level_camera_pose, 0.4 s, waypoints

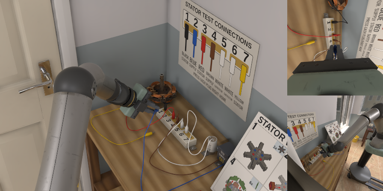R 24 918 1129, 68 65 34, 56 -76 35, 10. Camera 1859, -1 60 80, 100 2 0
R506729532568565534556424535010

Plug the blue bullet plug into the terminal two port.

R513728542564572528522448582000
